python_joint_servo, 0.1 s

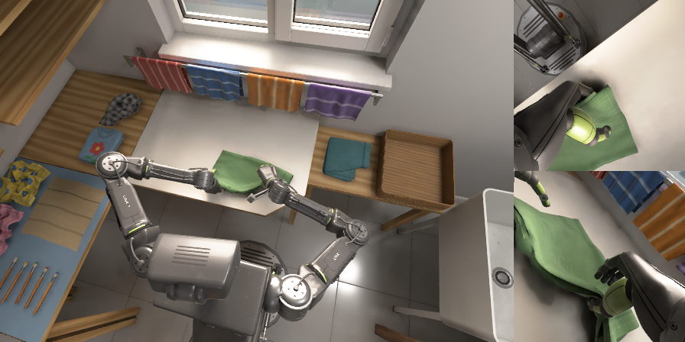R joints 61 36 -72 121 39 -68 49, 454 -22 843, 11 12 -99, 83 54 15, 36, tips 15 21 124, 21 72 125, 4 72 125, -12 72 122, -28 74 110. L joints 109 44 -123 128 71 -69 -90, 426 199 837, 79 9 -60, 61 -1 80, 35, tips 15 -22 124, 21 -72 125, 4 -72 126, -12 -73 121, -28 -75 109. Torso joints 331. Base. Camera 80 -161 1887, 36 16 -92, 24 -97 -7
right.servo_j([1.073, 0.634, -1.250, 2.103, 0.675, -1.190, 0.858])
right.gripper.move(0.036)
right.move_thumb(0.015, 0.021, 0.124)
right.move_index(0.021, 0.072, 0.125)
right.move_middle(0.004, 0.072, 0.125)
right.move_ring(-0.012, 0.072, 0.122)
right.move_little(-0.028, 0.074, 0.110)
left.servo_j([1.902, 0.762, -2.150, 2.235, 1.246, -1.203, -1.562])
left.gripper.move(0.035)
left.move_thumb(0.015, -0.022, 0.124)
left.move_index(0.021, -0.072, 0.125)
left.move_middle(0.004, -0.072, 0.126)
left.move_ring(-0.012, -0.073, 0.121)
left.move_little(-0.028, -0.075, 0.109)
torso.move(0.331)
base.move(0.000, 0.000, 0.000)

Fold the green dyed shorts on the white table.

right.servo_j([1.073, 0.635, -1.249, 2.104, 0.676, -1.189, 0.857])
right.move_little(-0.028, 0.073, 0.109)
left.servo_j([1.902, 0.763, -2.151, 2.237, 1.245, -1.204, -1.560])
left.move_thumb(0.015, -0.021, 0.124)
left.move_middle(0.005, -0.072, 0.126)
